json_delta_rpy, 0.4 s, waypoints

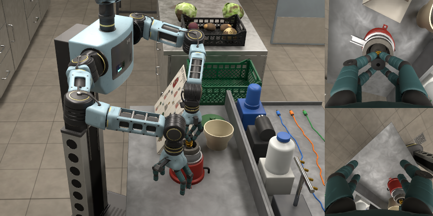R 496 -429 318, 0 0 -100, -96 27 0, 90, tips 18 -53 131, 19 53 131, -19 53 131, -19 -53 131. L 436 -29 211, 0 0 -100, 71 71 0, 3, tips 19 8 130, 19 -11 130, -19 -12 131, -19 11 130. Base. Camera 814 -1419 1292, -29 79 -55, 93 36 2

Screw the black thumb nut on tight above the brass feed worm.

{"right": {"position": {"x": 0.1, "y": 0.7, "z": 0.4}, "rotation": {"roll": -0.1, "pitch": 0.0, "yaw": 0.0}, "thumb": {"thumb_x": 0.0, "thumb_y": 0.2, "thumb_z": 0.0}, "index": {"index_x": 0.0, "index_y": 0.1, "index_z": -0.1}, "middle": {"middle_x": 0.0, "middle_y": 0.1, "middle_z": -0.1}, "ring": {"ring_x": 0.0, "ring_y": -0.8, "ring_z": 0.4}}, "left": {"position": {"x": -0.4, "y": 0.8, "z": -0.7}, "rotation": {"roll": -0.1, "pitch": 0.1, "yaw": -66.1}, "grip": 0.00, "thumb": {"thumb_x": -0.1, "thumb_y": -2.7, "thumb_z": -0.5}, "index": {"index_x": 1.0, "index_y": 5.9, "index_z": -2.5}, "middle": {"middle_x": 1.0, "middle_y": 6.0, "middle_z": -3.0}, "ring": {"ring_x": 1.0, "ring_y": -4.2, "ring_z": -1.8}}}
